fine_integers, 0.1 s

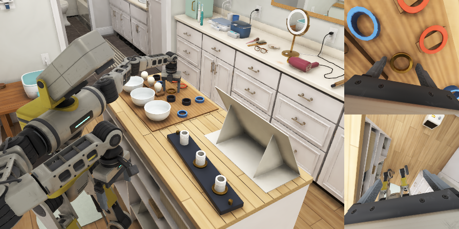R 359 -161 211, 0 0 -100, 0 -100 0, 110. L 82 785 22, 0 1 -100, 98 21 0, 78. Base. Camera 772 -632 881, -36 75 -55, 90 44 0
35947,-16113,21087,-31409,14,-8,11000,8171,78537,2243,-19756,-24395,-103,7821,0,0,0

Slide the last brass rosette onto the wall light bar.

35948,-16106,21094,-31410,13,-8,11000,8143,78547,2237,-19756,-24395,-103,4821,-1,-2,-2
